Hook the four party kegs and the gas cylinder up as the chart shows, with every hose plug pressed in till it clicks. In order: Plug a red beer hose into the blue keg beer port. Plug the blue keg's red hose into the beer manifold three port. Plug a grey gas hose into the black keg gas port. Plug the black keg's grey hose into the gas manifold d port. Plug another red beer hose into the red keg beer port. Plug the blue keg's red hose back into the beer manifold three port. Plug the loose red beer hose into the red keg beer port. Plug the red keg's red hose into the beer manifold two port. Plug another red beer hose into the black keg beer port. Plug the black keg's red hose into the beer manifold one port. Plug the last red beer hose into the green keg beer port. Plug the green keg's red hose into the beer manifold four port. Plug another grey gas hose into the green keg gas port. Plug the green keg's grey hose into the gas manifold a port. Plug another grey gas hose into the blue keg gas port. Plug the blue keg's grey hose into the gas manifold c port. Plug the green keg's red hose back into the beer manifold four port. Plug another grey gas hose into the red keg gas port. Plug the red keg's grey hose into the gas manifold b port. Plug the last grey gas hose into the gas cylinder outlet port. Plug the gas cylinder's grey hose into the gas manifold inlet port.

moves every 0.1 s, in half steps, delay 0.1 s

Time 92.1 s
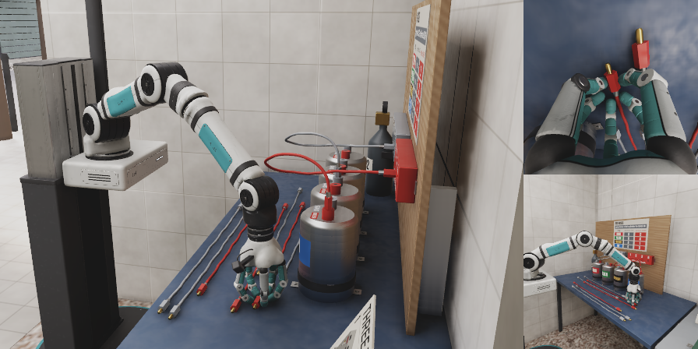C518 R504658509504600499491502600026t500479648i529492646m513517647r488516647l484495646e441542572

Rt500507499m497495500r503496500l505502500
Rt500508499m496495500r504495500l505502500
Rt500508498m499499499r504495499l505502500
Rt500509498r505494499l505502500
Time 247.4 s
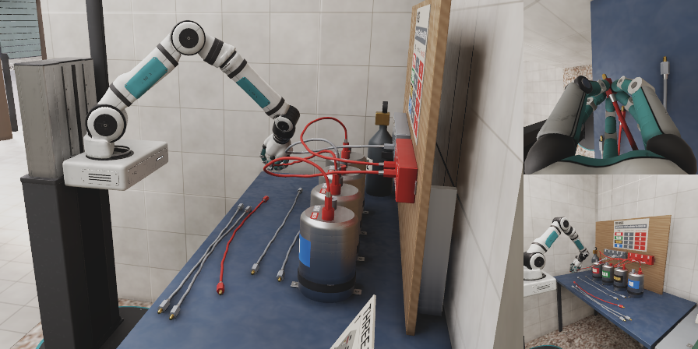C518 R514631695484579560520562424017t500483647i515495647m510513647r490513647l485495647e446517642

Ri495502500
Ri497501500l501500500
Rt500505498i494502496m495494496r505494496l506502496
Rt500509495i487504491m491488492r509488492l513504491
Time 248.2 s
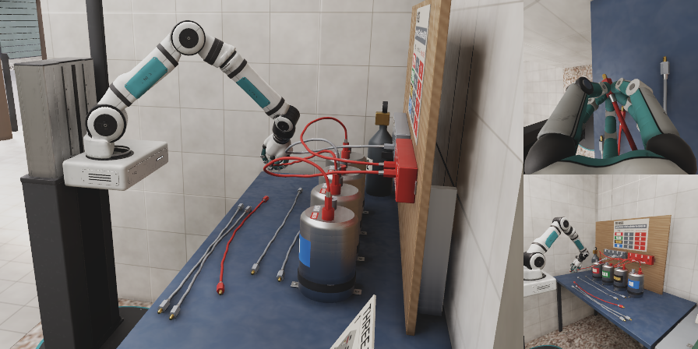C518 R514631695484579560520562424012t500487645i512496646m508512646r491512646l487496646e446517642

Ri484506489m490485489
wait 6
R494494490500504500500
R487488478501508502500
R471476450500518504500
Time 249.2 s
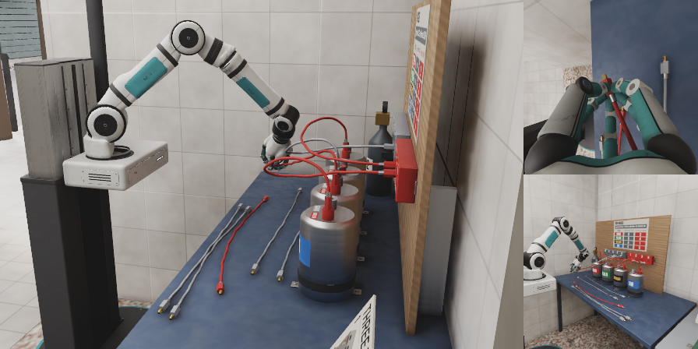C518 R514630694484579560519562424012t500487645i512496646m508512646r491512646l487496646e446516641

R454464422498530508500
R443456403499540510500
R439454396498544508500
R437452396498546508500
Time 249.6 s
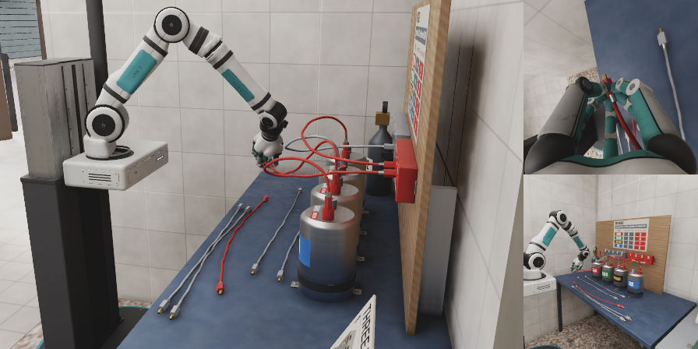C518 R506624679494578562499562422012t500487645i512496646m509512646r491512646l487496646e434505634

R437452396499550505500
R436454394499552503500
R436454394500554500500
R438452395498554497500
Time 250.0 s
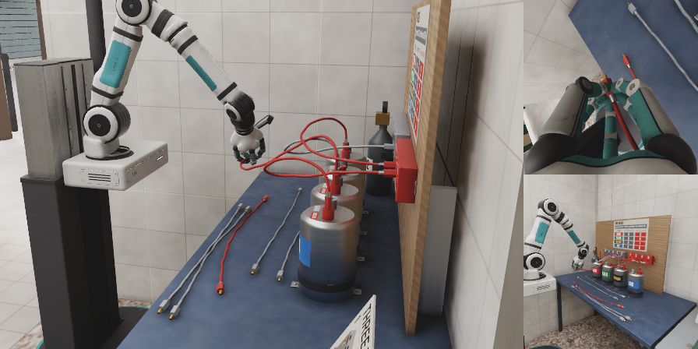C518 R493613656514578560468561428012t500487645i512496646m509512646r491512646l487496646e410494626

R441450395496554493500
R452446394495548491500i484506490m489486489r512485489
R467444392493542492500
R481452393501544495500
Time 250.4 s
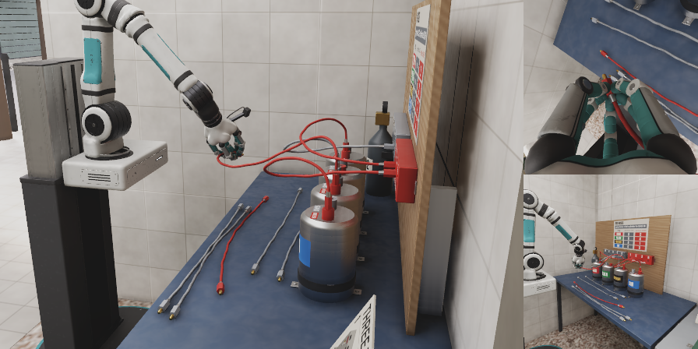C518 R481602632541577548445563445012t500487645i512496646m509512646r491512646l487496646e382490631

R493464397514548496500
R503470403521552497500
R512470410522552494500
R522462415519550489500
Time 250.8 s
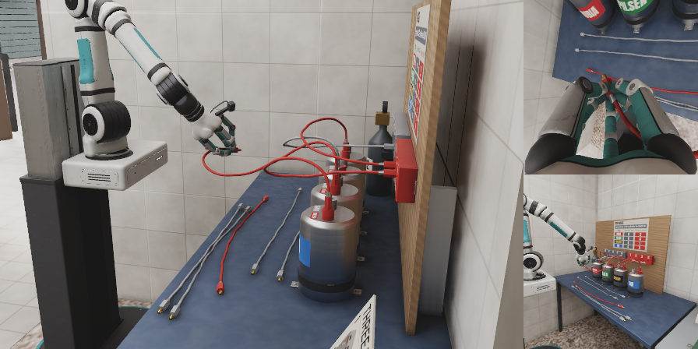C518 R479594610559572537432569473012t500487645i512496646m509512646r491512646l487496646e375491636

R534450415514546487500
R548434421495532487500
R562422431475516489500
R574420440471514489500
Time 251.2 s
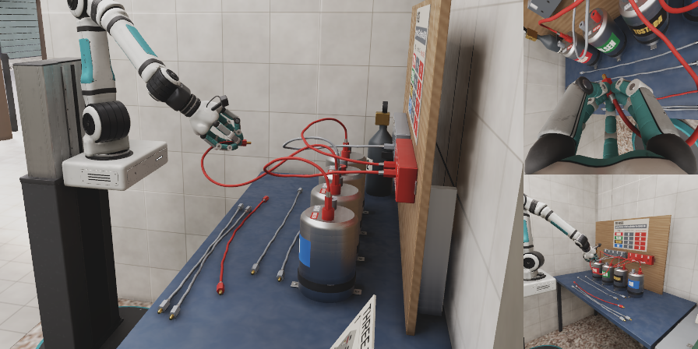C518 R487583591574564521435576501012t500487645i512496646m509512646r491512646l487496646e376490637

R584424446479522487500
R597440452492522486500
R610458459502518487500
R620478464507514491500
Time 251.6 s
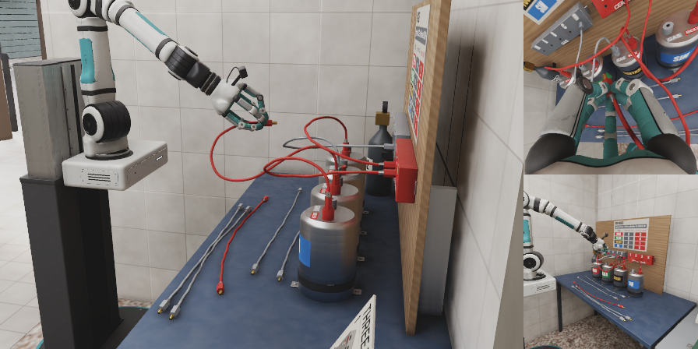C518 R506567579581559501441581498012t500487645i512496646m508512646r491512646l487496646e379490633

R625488473509510492500
R627498479511510491500
R627504483511510491500
R626514486512510493500
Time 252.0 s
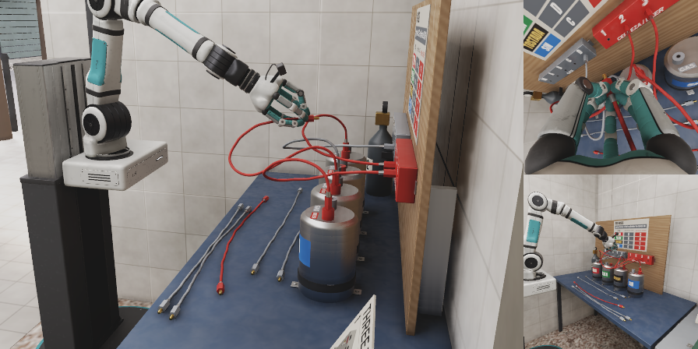C518 R533564572584554497446584509012t500487645i512496646m508512646r491512646l487496646e399491621

R622524486512510493500i485507490m488486489r512485488l517507489
R615542486512512493500
R603560486514512496500
R582572489512510500500
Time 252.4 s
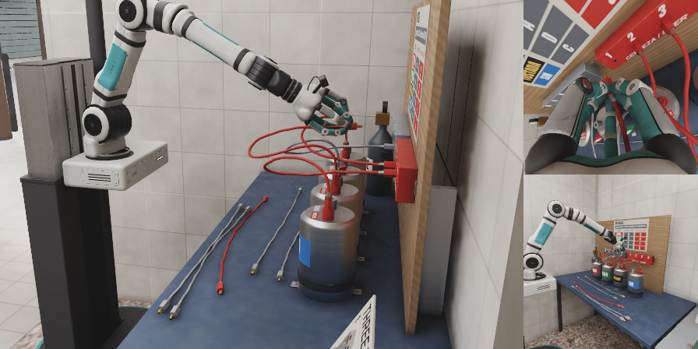C518 R560570569586551495451584521012t500487645i512496646m508512646r491512646l487496646e421500612

R558576492510508501500
R534560494507504500500
R517538497503502501500
R506516499
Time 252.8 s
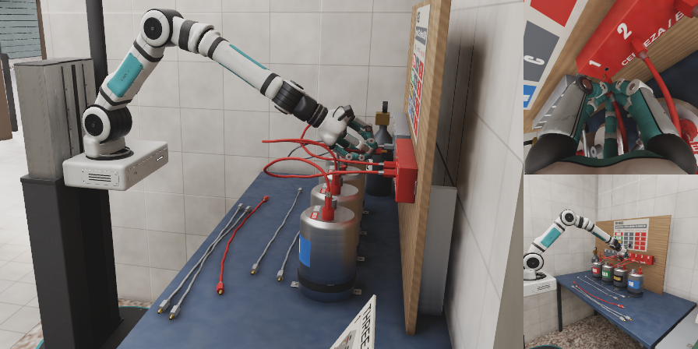C518 R574585567585553494451582530012t500487645i512496646m508512646r491512646l487496646e436510607

hold
R499498498500500500500
hold
hold
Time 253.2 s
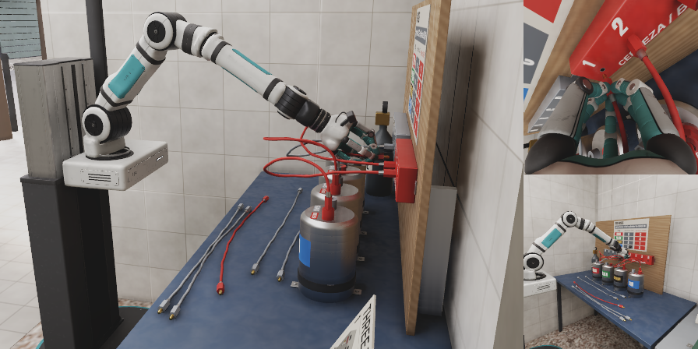C518 R575587566584553494451581531012t500487645i512496646m508512646r491512646l487496646e437511607

hold
hold
hold
R500498500501498502500
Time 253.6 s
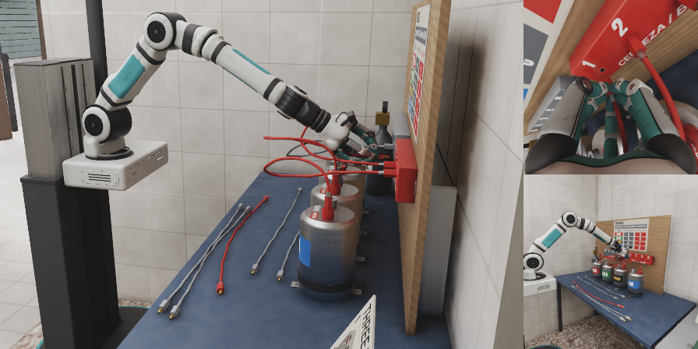C518 R576588566584553494451581531012t500487645i512496646m508512646r491512646l487496646e437511607

R504498500502498503500
R506500499502498503500
R508500498500496504500
R510498497
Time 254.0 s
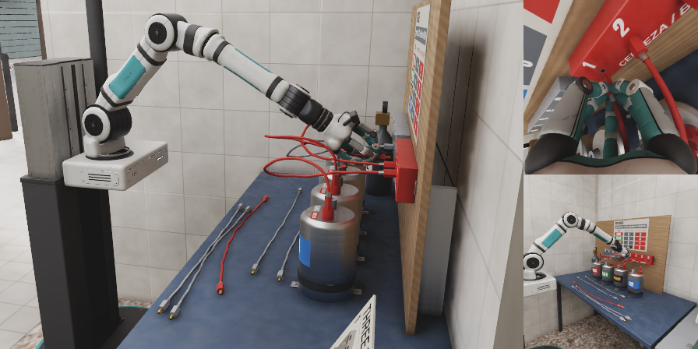C518 R577588566583555496449580531012t500487645i512496646m508512646r491512646l487496646e438512606

R510498497501500502500
R510498497
R511498496
R516498495
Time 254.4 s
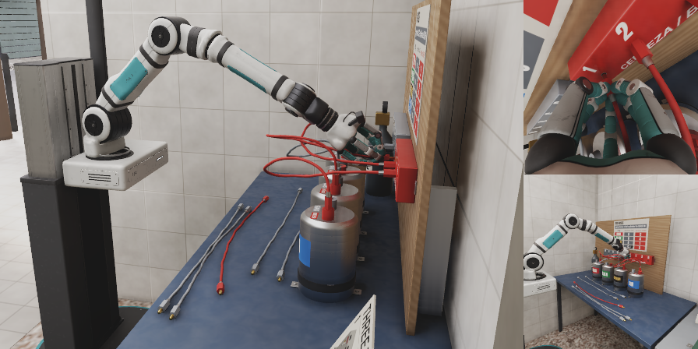C518 R579588566582557496447579531012t500487645i512496646m508512646r491512646l487496646e440514605

R522498494
R526498494
R528496493i483505489m490484489r511484489l517505489
R528498493
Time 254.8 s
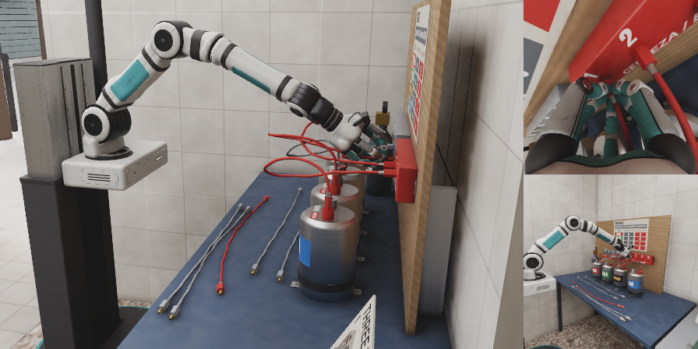C518 R582588565582557497446578531013t500489644i512498646m508514647r491514647l487498646e443517604

R522500494
R511500496
R506502499
R500502500
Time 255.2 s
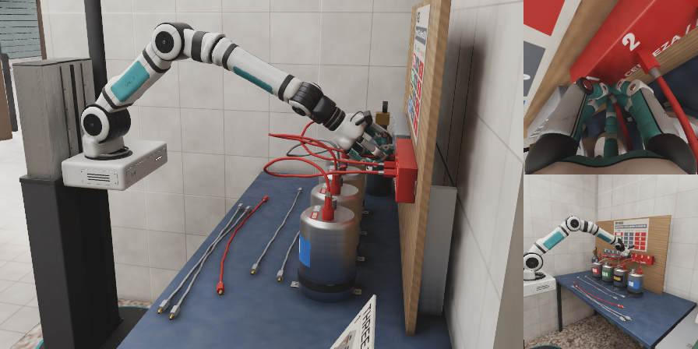C518 R583587565582558497446578531013t500489643i512498646m508514646r491514647l488498646e444518604

R498500501
R498500501
Rt500509495m490486490r511485489
hold
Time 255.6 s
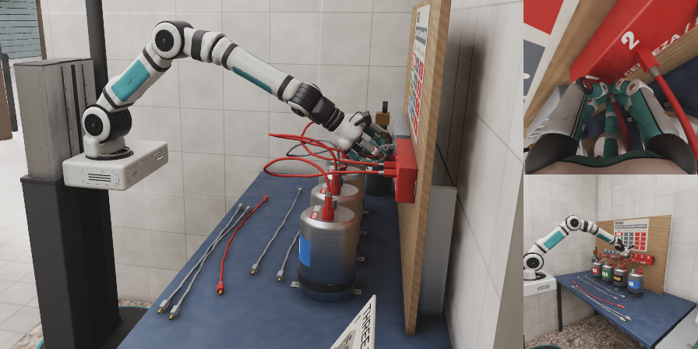C518 R583588565582557497447579531012t500488644i512496646m509512646r491513646l488496646e443517604

hold
Rt500505497i491503495m495493495r505493495l509503495
Rt500500499i499500500m500499500r500499500l501500500
Rt500499500i501500500m500501500r500501500l499500500
hold
Rt500499500i501500499m500500499r500501499l499500499
Rt500499500m501501500r499501500
Rt500494500i505498499m503504499r497504499l495498499
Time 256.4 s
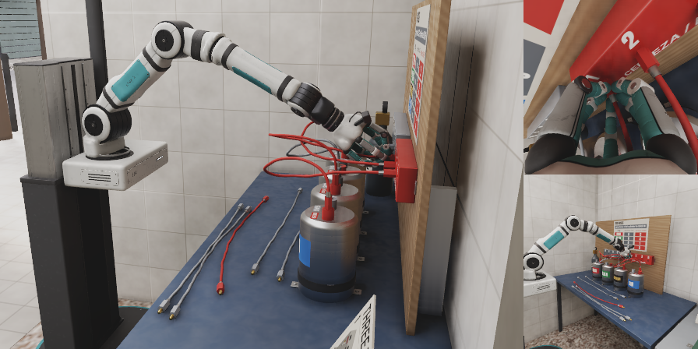C518 R583588565582557496447579531016t500486644i514496646m509514646r490514646l486496646e443517605

Rt500488501i512496500m506508500r494507500l489496500
Rt500482502i514495501m508510500r493509500l487496501
Rt500485502i513495501m508510501r493509501l487496501
Rt500490502i510497501m506508501r494508501l490497501
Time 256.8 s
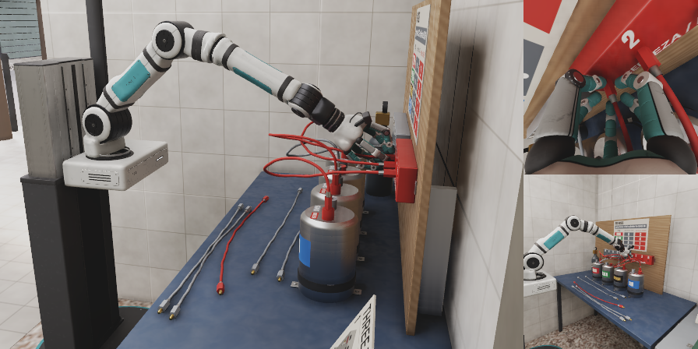C518 R583588565582557497447579531038t500472646i525492646m515522646r485521646l475492646e443517605

Rt500494501i506498500
Rt500494501
Rt500493502l498499500
Rt500493502
Rt500492503
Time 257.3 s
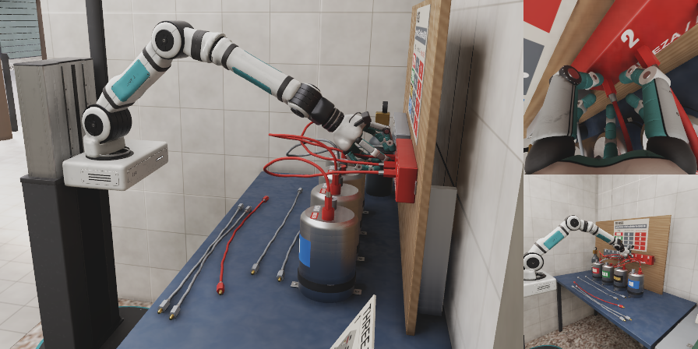C518 R582588565582557497447579531051t500469645i532489646m520528647r480528647l467489647e443517605

hold
Rt500491503
R495490496
R490476494t500490503
R478458494
R463440496
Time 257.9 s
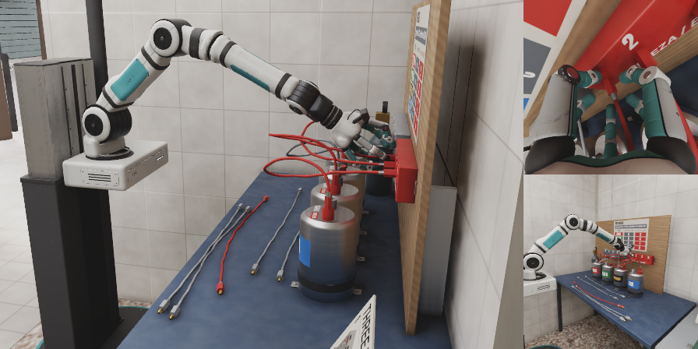C518 R581585565582557496447579531055t500463647i533489646m520528647r480528647l467489647e442515605

R452426498t500501500
R450422502t500505499
R442426508496496500500t500506499
R428430519488492503500t500504499
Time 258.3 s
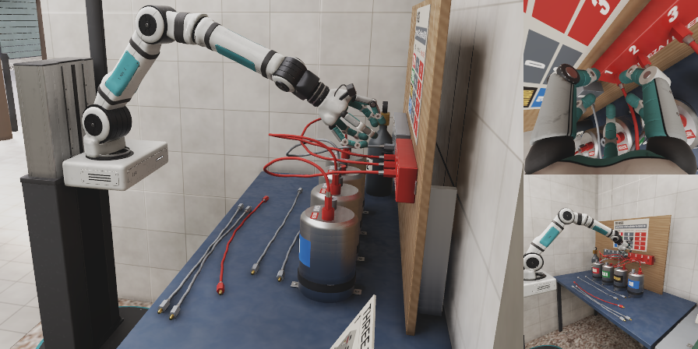C518 R571570565582556496447579530055t500462648i533489646m520528647r480528647l467489647e432507608

R416438538480486505500t500502499
R408456561475478508500t500501499
R406472576472474512500
R408484584472472512500
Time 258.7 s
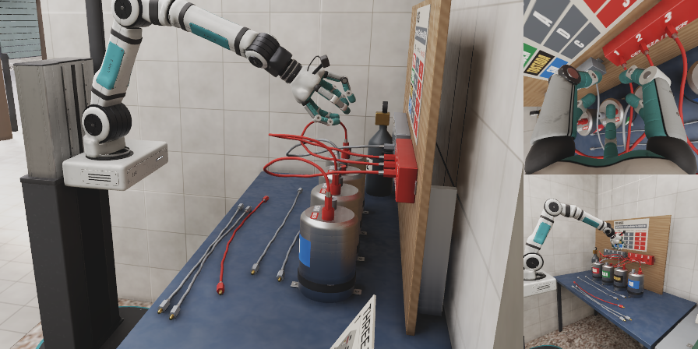C518 R552558575581559497441580510053t500465647i533489646m520528647r480528647l467489647e414496616

R411492589472468512500
R413496593472466512500
R414498594471466510500
R414498594470464508500
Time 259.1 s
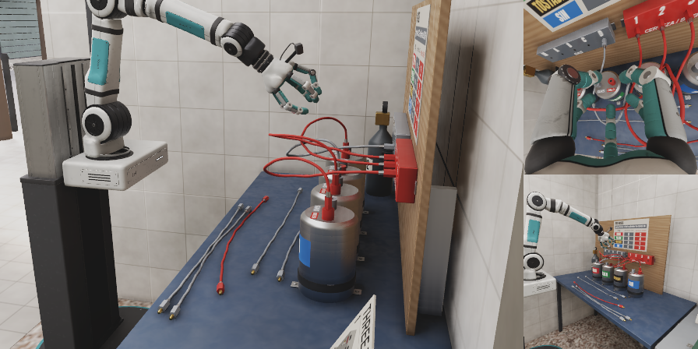C518 R533557595576565502437575478053t500465647i533489646m520528647r480528647l467489647e395491626

R417504595472460507500
R422512597473458509500
R434526597474454515500
R448540598474450520500
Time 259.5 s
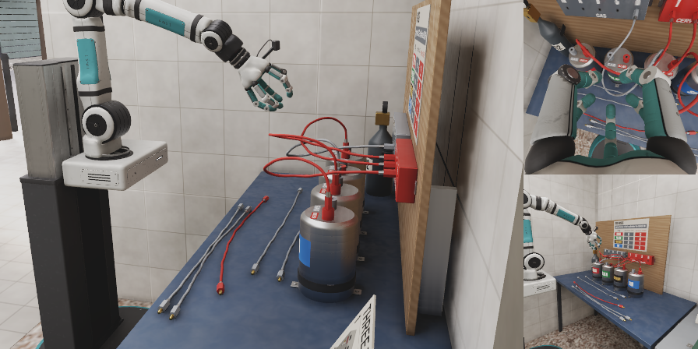C518 R515559616571570509444562445053t500465647i533489646m520528647r480528647l467489647e376490632

R457554597476450519500
R459564596475450517500
R461572592473450513500
R470580587474450511500
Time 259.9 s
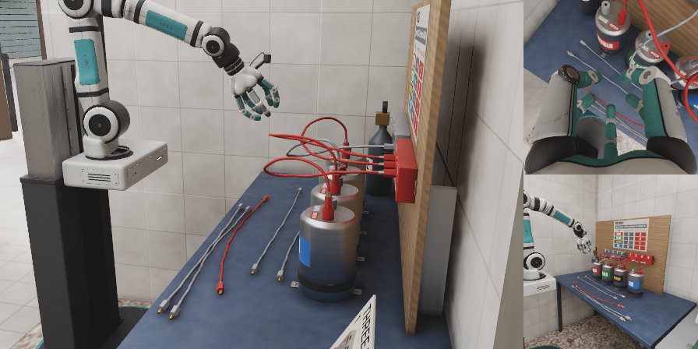C518 R505571638556581517464542417053t500465647i533489646m520528647r480528647l467489647e373491630

R483588582475450512500
R499594573475452517500
R509600567475452521500
R514604564475452521500
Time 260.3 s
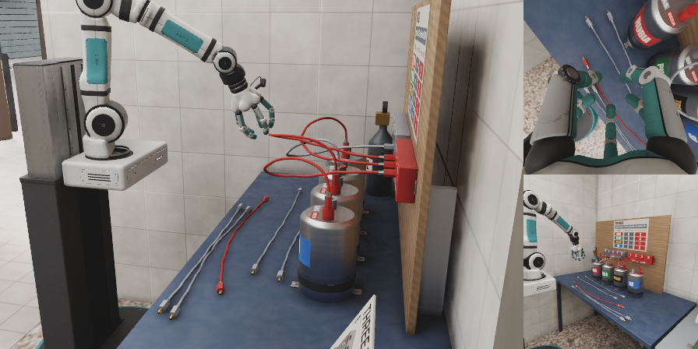C518 R502592655540590517494521402053t500465647i533489646m520528647r480528647l467489647e384490630

R512606560476452519500
R513608557478454518500
R510610549478456518500
R508614542480458517500
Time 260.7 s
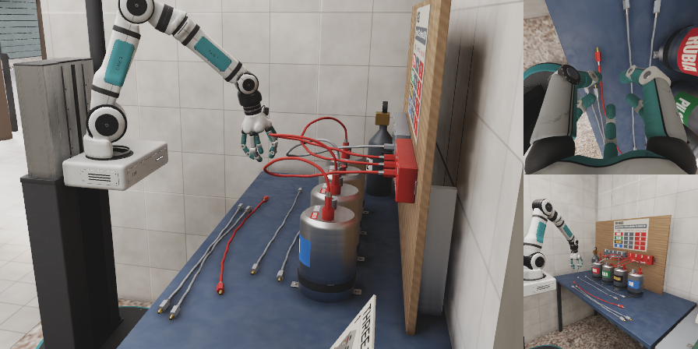C518 R505617668520598510528504404053t500465647i533489646m520528647r480528647l467489647e410494637

R503608528482466517500
R501596513486474515500
R500572504492484510500
R497542499496492505500
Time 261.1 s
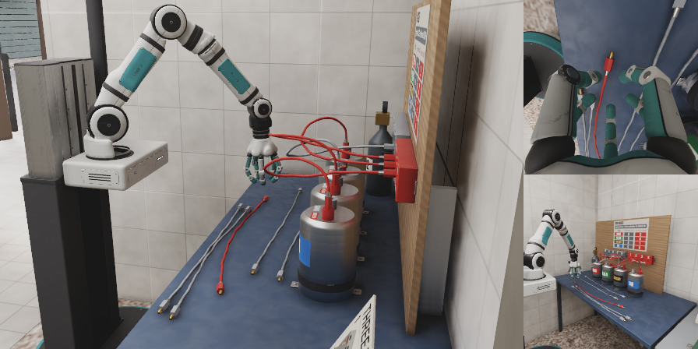C518 R506640674506600500550497414053t500465647i533489646m520528647r480528647l467489647e431505647

R496518498498496501500
hold
R499498498500500500500
hold
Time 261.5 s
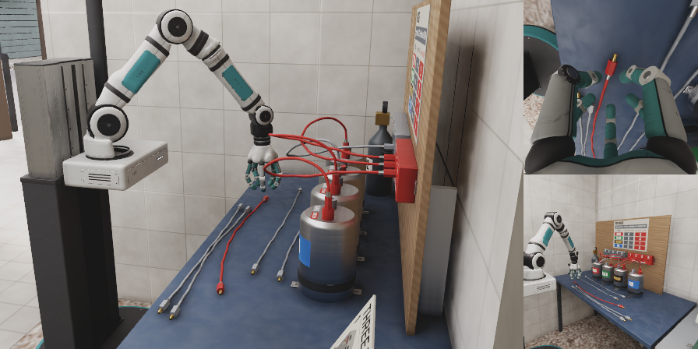C518 R506644673505600499553496415053t500465647i533489646m520528647r480528647l467489647e436509649

hold
R497498499
R497502499
R499524498
R501548497
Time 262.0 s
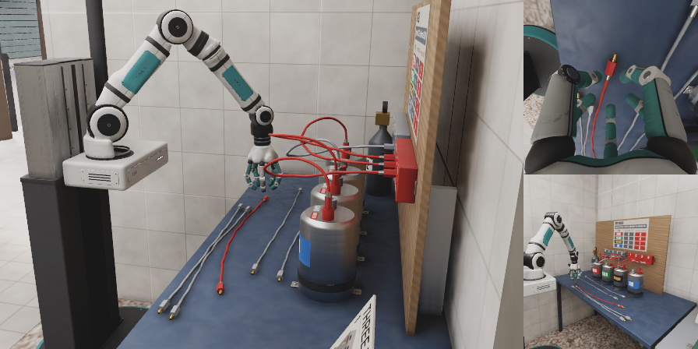C518 R506645674504600498552496415053t500465647i533489646m520528647r480528647l467489647e436509649

R501552497
R499544498t500502500i499500500m499498500r502498499l502501500
R499532498t500505500i496501500m497496500r504495499l505502500
R499522498m497496500
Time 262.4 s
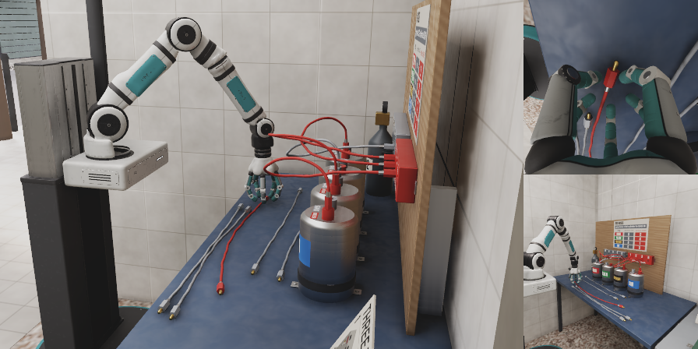C518 R506656673504600498552496415051t500466647i532489646m520527647r481527647l468490647e442514651

R499510498t500505500i496502500m497496500r503496500l505502500
R497504499t500505500i496502500m497495500r502496500l505501500
Ri496501500m497495500r502496500l505501500
Rt500499500i495501500m497495500r503496500l505501500
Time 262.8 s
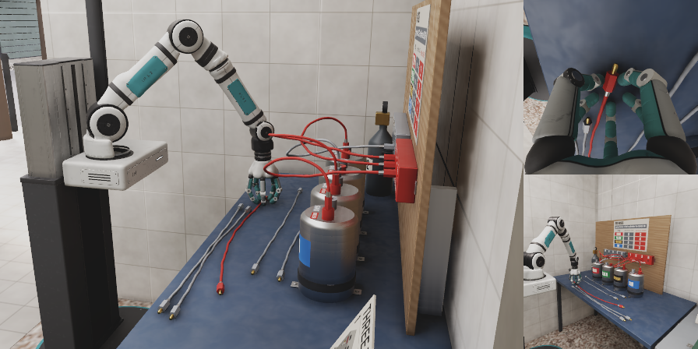C518 R506658673504600499552497415039t500472646i528492647m516522647r484522646l474492646e443516652

Rt500499500i495501500m496495500r503496500l504501500
Ri494501500m496495500r503496500l504501500
Ri494501499m496495499r503496500l504501500
Ri493501499m496495499r503496500l504501500
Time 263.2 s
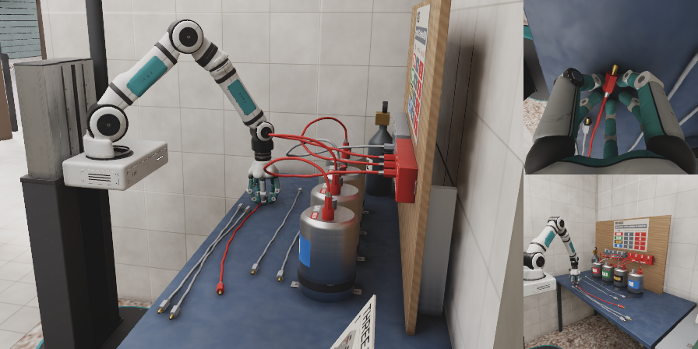C518 R506658673504600499553497415031t500472646i525493647m512517647r487517647l479493646e443516651

Ri493501499m496495499r503496500l504502500
Ri493501499m497496500r503496500l504502500
Ri493501499m497496500r503496500l504502500
Ri492501499m497496500r503495499l500501500
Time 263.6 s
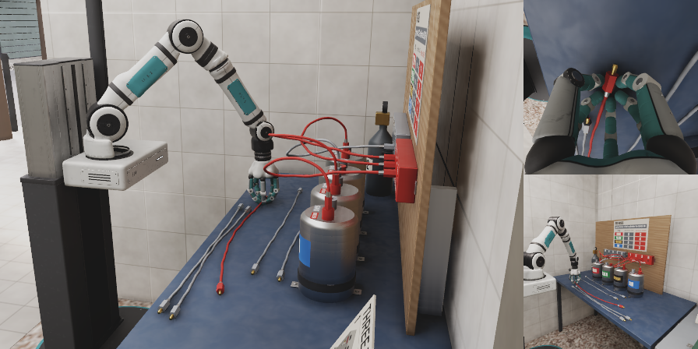C518 R506658673504600499552497415024t500472646i523494648m508511646r490514647l482494647e443516651

Ri492501499m497496500r504494499
Ri492501499m497496500r504494499
Ri492501499m497495501r504494499l500501500
Ri491501499m496495502r504493499
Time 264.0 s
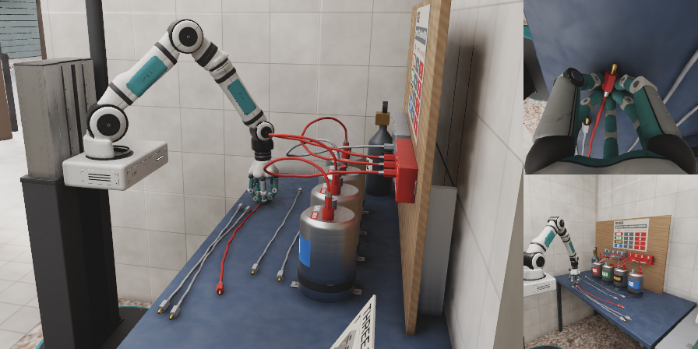C518 R506657673505600499552496415019t500471647i519496648m506507647r492512648l481493647e443516651

Ri490501498m495494500r505492500
Ri489502498r506492500
Ri489502498m498499499r507491499
R496508500i487502500
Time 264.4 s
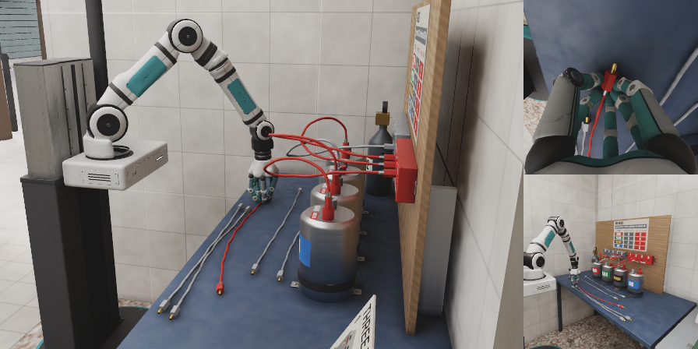C518 R507657673505600498552496415015t500470647i516497650m505504650r494507651l480491648e443516651

R496506500i486503498r503496497
R495502499i486503496r504496497
R496488498t500504499i487502494m496494497r508492496l507504497
R496466498t500510496i478505488m490486491r514484490l515507492
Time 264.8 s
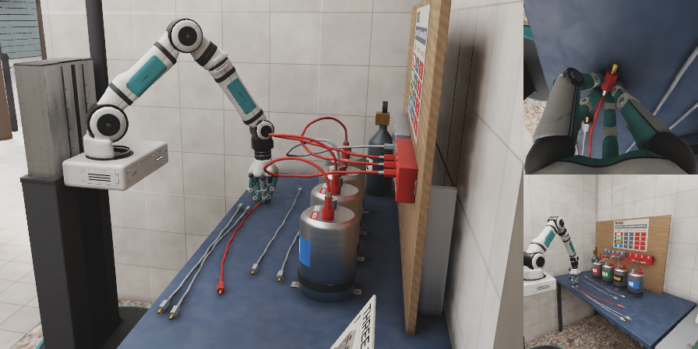C518 R506657673505600499552496415015t500470647i512498652m504506650r493507651l479491648e443515651

R496444498t500515494i471508482m485480485r519477484l523510487
R496434498t500516493i468508480m485477483r521475481l525510485
R497450499
R499472498t500515493i468509480
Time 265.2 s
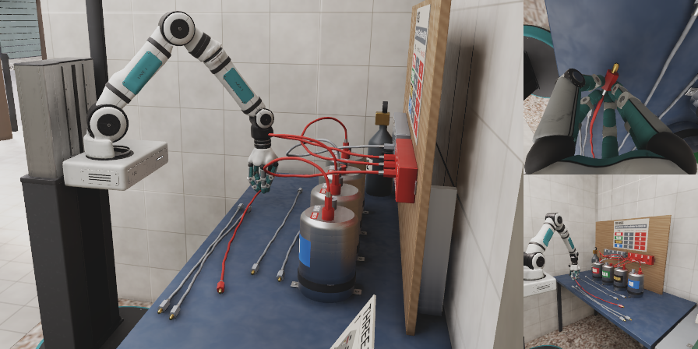C518 R506645673505600499552496415009t500473646i511497652m503502649r494504650l481490648e437510649

hold
hold
R497498499
hold
R496496498499498498500t500517491i463511475m482477480r523474477l526513482
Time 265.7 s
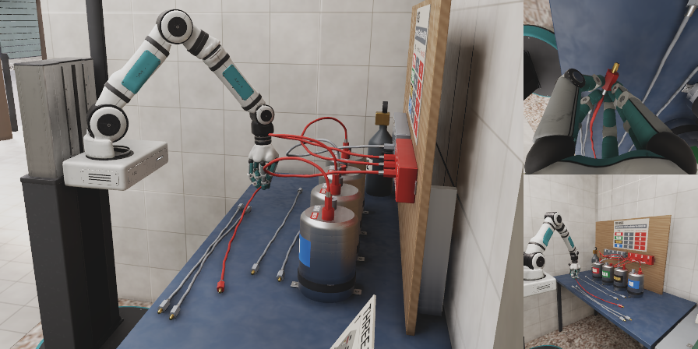C518 R506643673504600499552496415009t500473646i511497652m503502649r494504650l481490648e436509649

R492486482499488494500t500523488i456513467m478471472r527468469l532515476
R486472464498478485500t500523487i455514465m477470470r527467467l533515474
R480454442495468475500t500518491i462511474m481477479r523474477l526513482
R475444426493460469500t500517492i464511476m483479481r521476479l524513484
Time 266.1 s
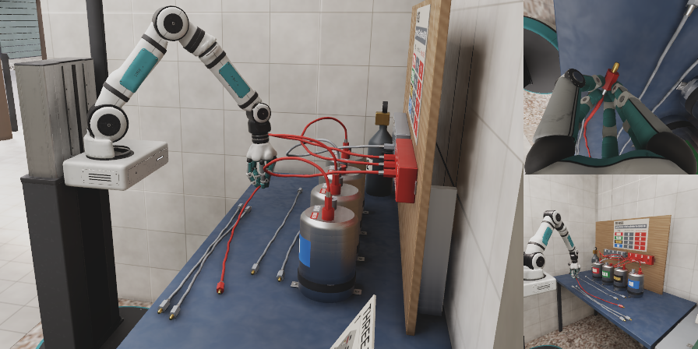C518 R505640669510599498559492420008t500473646i511497652m503501648r494503650l482490647e431505646

R474438416491456466500
R476438407488454463500
R481440400484456461500t500518491i462512474m481477479r523474477l526514482
R487442394481458460500t500520489i459513470m479475476r525471473l529515479
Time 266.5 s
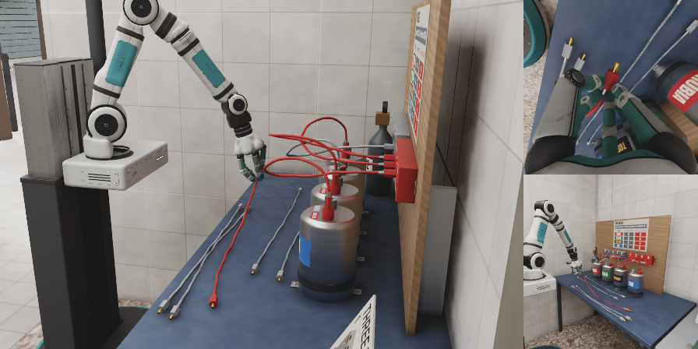C518 R501627651536593500577470444009t500473646i512497652m503501649r494503650l482490647e411494636

R497446388478462462500t500523488i456514467m478472473r526469470l531516477
R508450384473466465500t500524487i454514465m477471470r527467468l532516475
R517454383468468470500
R525454384466470474500t500523487
